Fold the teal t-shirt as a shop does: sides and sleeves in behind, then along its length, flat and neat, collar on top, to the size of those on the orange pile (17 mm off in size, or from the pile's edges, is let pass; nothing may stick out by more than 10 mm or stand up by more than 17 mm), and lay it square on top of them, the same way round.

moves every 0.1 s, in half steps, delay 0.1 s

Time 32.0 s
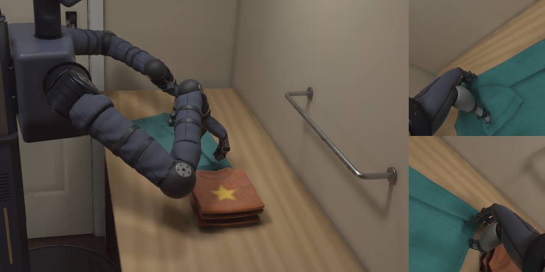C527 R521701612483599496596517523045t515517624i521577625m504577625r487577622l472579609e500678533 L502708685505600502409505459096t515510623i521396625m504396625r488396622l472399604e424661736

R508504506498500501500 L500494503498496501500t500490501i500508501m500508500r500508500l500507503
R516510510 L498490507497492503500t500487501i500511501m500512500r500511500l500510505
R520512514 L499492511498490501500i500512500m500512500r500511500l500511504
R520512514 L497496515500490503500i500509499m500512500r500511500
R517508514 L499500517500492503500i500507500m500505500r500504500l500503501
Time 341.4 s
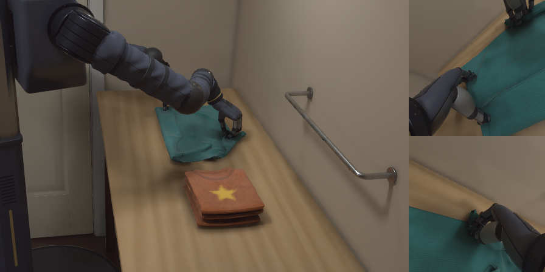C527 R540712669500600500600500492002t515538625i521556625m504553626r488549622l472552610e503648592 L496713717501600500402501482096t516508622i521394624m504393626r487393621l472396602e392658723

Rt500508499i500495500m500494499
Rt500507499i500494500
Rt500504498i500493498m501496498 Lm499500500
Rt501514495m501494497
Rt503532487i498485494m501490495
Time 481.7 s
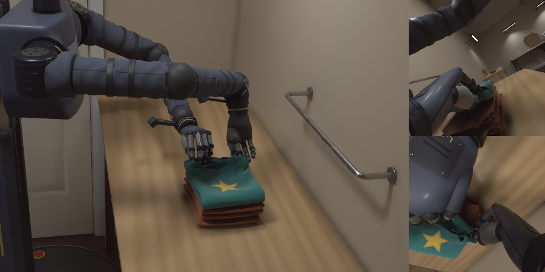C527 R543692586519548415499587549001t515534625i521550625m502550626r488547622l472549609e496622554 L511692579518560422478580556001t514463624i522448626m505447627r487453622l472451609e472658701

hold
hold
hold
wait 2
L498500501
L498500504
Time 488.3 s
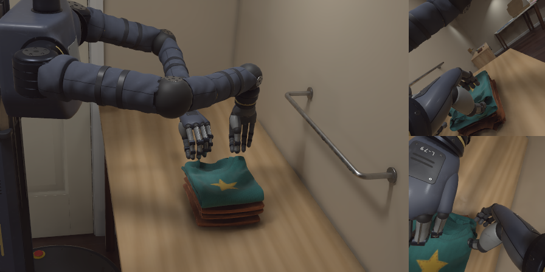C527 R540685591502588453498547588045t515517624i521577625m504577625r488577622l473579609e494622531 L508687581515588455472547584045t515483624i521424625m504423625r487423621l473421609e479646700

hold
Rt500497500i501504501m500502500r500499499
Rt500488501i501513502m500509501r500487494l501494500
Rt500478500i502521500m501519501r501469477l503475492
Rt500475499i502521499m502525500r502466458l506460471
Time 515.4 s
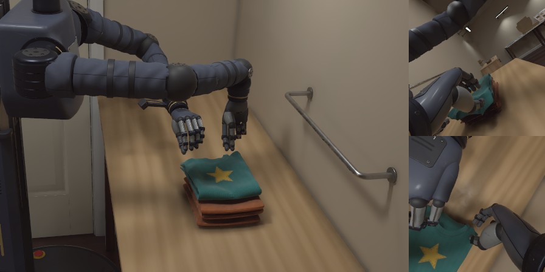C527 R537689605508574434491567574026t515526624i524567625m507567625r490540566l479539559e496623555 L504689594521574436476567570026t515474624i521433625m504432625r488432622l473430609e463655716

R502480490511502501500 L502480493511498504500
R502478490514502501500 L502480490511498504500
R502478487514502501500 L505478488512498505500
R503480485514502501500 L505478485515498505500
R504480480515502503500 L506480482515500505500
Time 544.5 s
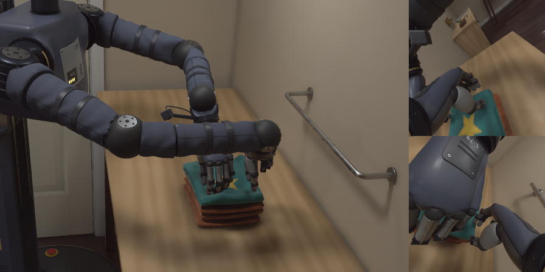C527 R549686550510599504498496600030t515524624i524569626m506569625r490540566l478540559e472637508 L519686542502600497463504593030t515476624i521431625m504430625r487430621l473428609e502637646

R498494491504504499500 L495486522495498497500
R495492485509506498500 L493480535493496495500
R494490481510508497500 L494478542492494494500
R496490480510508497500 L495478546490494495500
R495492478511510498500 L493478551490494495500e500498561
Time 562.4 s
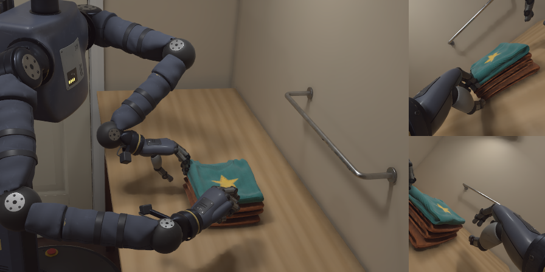C527 R531689521554562556543422545030t515524624i524569626m506569625r490540566l478540559e419671484 L499700576545588511414547480030t515476624i521431625m504431625r487430621l473428609e495628621

hold
hold
L494500500
L490498498e493492485
L486498496e492486481
L486498496e493492485
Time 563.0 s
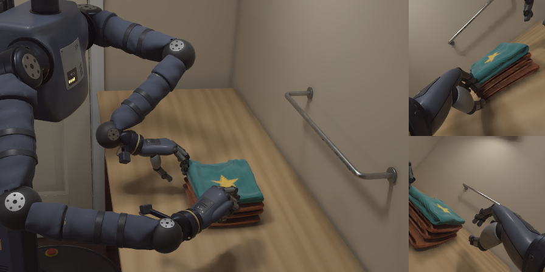C527 R531689521554562556543422545030t515524624i524569626m506569625r490540566l478540559e419671484 L498700576545588511414547480030t515476624i521431625m504431625r487430621l473428609e495628620

L487498498e495496491
L490496498500502500500e496494493
L493490501500510500500e503490503
L496480501500518500500e511490519
L498476504498522501500e517490533
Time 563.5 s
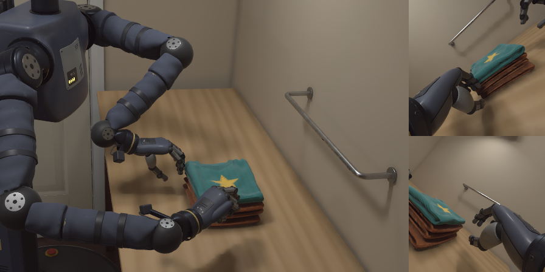C527 R531690521554562557543422545030t515524624i524569626m506569625r490540566l478540559e419671484 L495699575546588509413547483030t515476624i521431625m504431625r487430621l473428609e494625618

L500476506500524503500e518492537
Re502500499 L500478506501524502500e518496540
L501478507500522500500e517500541
L501480507500522500500e519500547
L499484508501524502500e518500548
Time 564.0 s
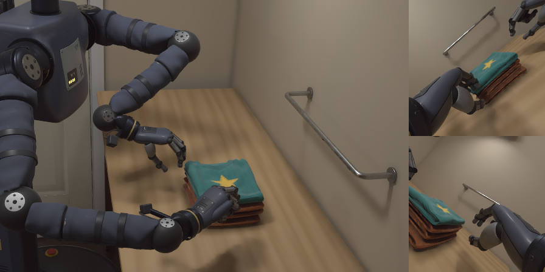C527 R531689521554562556543422545030t515524624i524569626m506569625r490540566l478540559e419671484 L495692576546589500411546501030t515476624i521431625m504431625r487430621l473428609e498623628

L502482509500524503500e515494548
L503482510498524501500e514494554
L503484513500524500500
L503486513500522500500
L505488515500522500500
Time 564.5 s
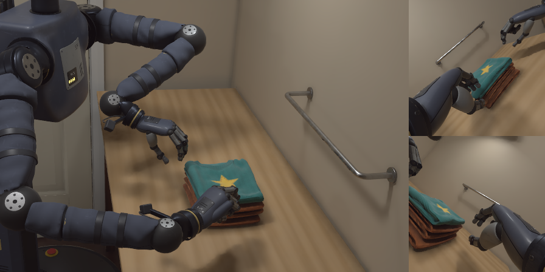C527 R531689521554562556543422545030t515524624i524569626m506569625r490540566l478540559e419670484 L495688578544589490413545521030t515476624i521431625m504431625r487430621l473428609e502622641

L505486515500524503500e506480556
L506488516500524503500e506492569
L506490519498524501500
L506490519500524500500
L507490518501522502500
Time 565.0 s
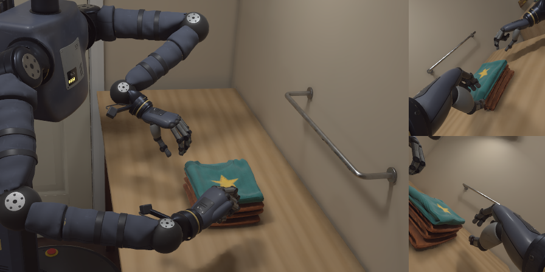C527 R531689521554562557543422545030t515524624i524569626m506569625r490540566l478540559e419671484 L497685582539590481419544540030t515476624i521431625m504431625r487430621l473428609e504616656

L507492518500522503500
L507494520498524501500
L508494522500524500500e489486576
L508494525498522501500e482500581
L510496531496516498500e479520589
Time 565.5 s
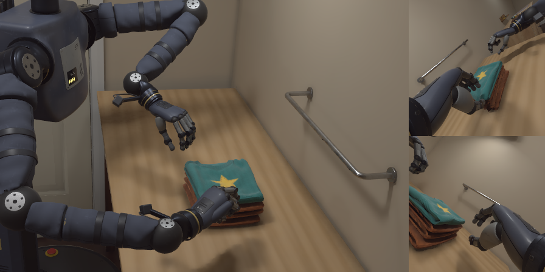C527 R531689521554562557543422545030t515524624i524569626m506569625r490540566l478540559e419671484 L498683587534590474429543556030t515476624i521431625m504431625r487430621l473428609e502610673

L511498538492508494500e476538592
L511500541491506492500e469546593
L514500541489504491500e462548588
L515500539489504491500e457544585
L517502538489504491500e450540583
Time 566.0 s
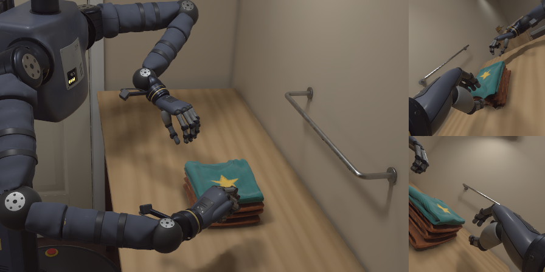C527 R531689521554562557543422545030t515524624i524569626m506569625r490540566l478540559e419671484 L501682595535587466437549560030t515476624i521431625m504431625r487430621l473428609e495619697

L517504538491506492500e445536577
L518506537491506492500e442536568
L520508536489504491500e449528557
L523508536489504491500
L524508534489506491500
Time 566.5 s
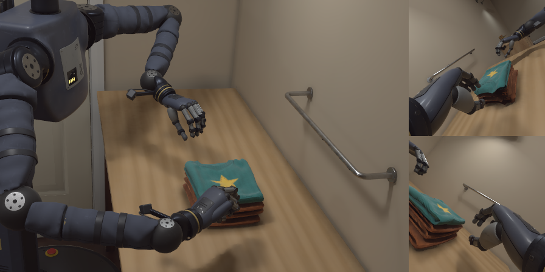C527 R531689521554562557543422545030t515524624i524569626m506569625r490540566l478540559e419671484 L506683606541580456445560558030t515476624i521431625m504431625r487430621l473428609e481628715

L525510532491506492500
L525512532491504492500
L527512532489504491500
L529514531489504491500
L530514529491504492500e484506512
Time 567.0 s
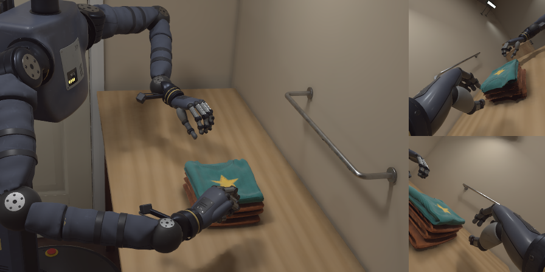C527 R531689521554562556543422545030t515524624i524569626m506569625r490540566l478540559e419671484 L513685614545572447453570554030t515476624i521431625m504431625r487430621l473428609e470632724

L532514528491506492500e491504505
L531516526492506491500
L519510516495504494500
L507502505
hold
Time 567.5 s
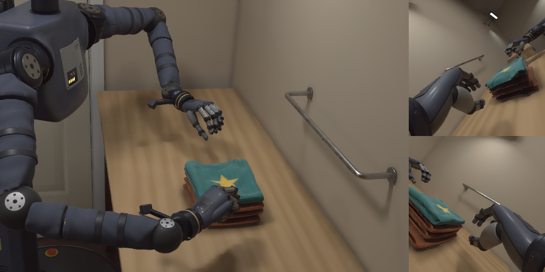C527 R531689521554562556543422545030t515524624i524569626m506569625r490540566l478540559e419671484 L521689621547565440460576551030t515476624i521431625m504431625r487430621l473428609e468634725

hold
R499496498t500495500i500505500m500505500 L498494501t500504500i500496500m500496500r500496500l500496500
R497490497498500501500t500487500i500514500m500513500 L498490507501500502500t500512500i500487500m500487500r500488500l500488500
R493486495t500479500i500521500m500521500e495498497 L498488510t500520500i500480500m500481500r501484501l500480499
R492484494497500503500t500480500i500520499m500520500e493500498 L497486508503500503500t500521500i500479500m500479500r501482501l500480497
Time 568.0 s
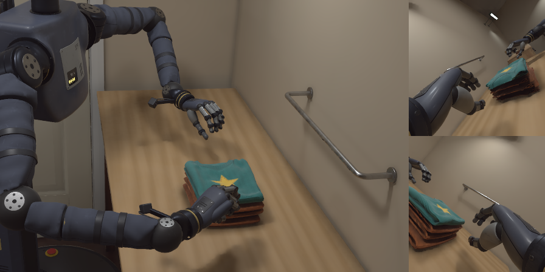C527 R531689521554562556544422545039t515520624i524574626m506574625r490540566l478540559e419670484 L521688621547565440460576551038t515479624i521427626m504427625r487426621l472424610e467633726

R492484494497500503500t500486500i500513499 L498484510r500486500l500488497
R492482491497500503500i500506500m500506500 L496482511504500502500
R492482491495500504500 L496480511504500502500
R491480492495498504500 L498480513503500503500
R491480492495498504500 L496480514503500503500
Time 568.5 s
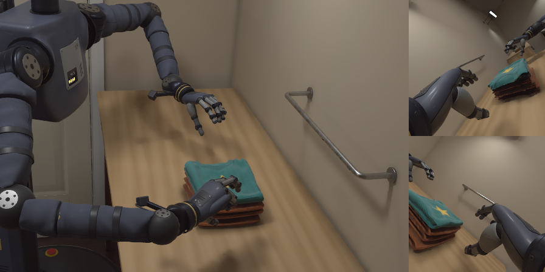C527 R529684519553566554546425547080t515499624i524595625m506594625r490540566l478540559e416668481 L520684624546567442458574553080t515500624i521406626m504406625r487406622l473406607e463630729

R489480491495500504500 L497480515504500502500
R489478491 L498478513504500502500
R491478489497500503500 L498478513503500503500
R492480491497500505500 L496480514503500503500
R492480491495500504500 L498480513503500503500
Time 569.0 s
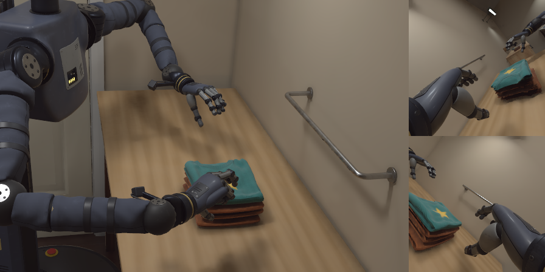C527 R526679516550569552548428550081t515499624i524594626m506594625r490540566l478540559e414663478 L519678628544570444457571555080t515501624i521406626m504406625r487406622l473406607e457627733

R491482492497500503500 L498482513504500502500
R492482491497500503500 L496482511504500502500
R493482492497500503500 L496482511503500503500
R495484494497500503500 L498484510503500503500
R493486495497500503500 L499488508
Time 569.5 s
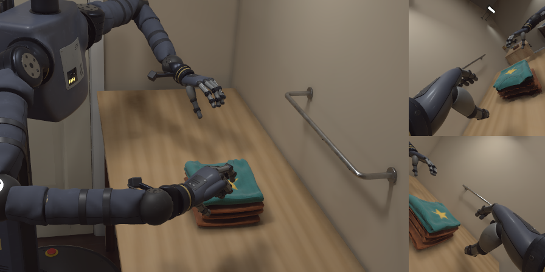C527 R524674514548572550550431552081t515499624i524594626m506594625r490540566l478540559e413658475 L518673631542573446455568557080t515501624i521406626m504406625r487406622l473406607e451625735

R495490497 L498490507501500502500
R497494497498500501500 L498494504
hold
hold
L500500500
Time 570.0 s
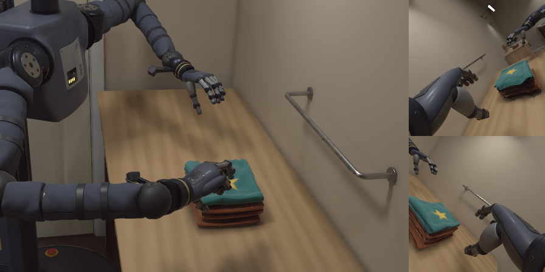C527 R523672513547574548551433554081t515499624i524594626m506594625r490540566l478540559e412655473 L518671633541574447454567558080t515501624i521406626m504406625r487406622l473406607e449624736

hold
hold
hold
hold
hold
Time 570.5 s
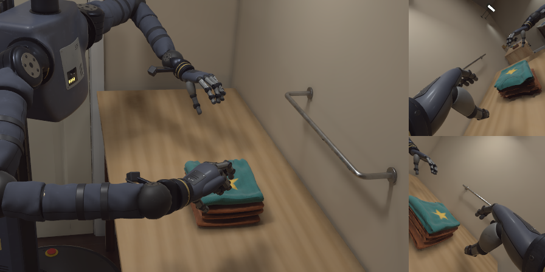C527 R523672513547574548551433554081t515499624i524594626m506594625r490540566l478540559e412656473 L518671633541574447454567558080t515501624i521406626m504406625r487406622l473406607e449624736

hold
hold
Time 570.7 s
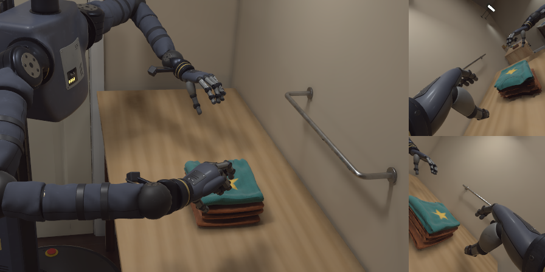C527 R523672513547574548551433554081t515499624i524594626m506594625r490540566l478540559e412656473 L518671633541574447454567558080t515501624i521406626m504406625r487406622l473406607e449624736

hold
hold
hold
hold
hold
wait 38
done
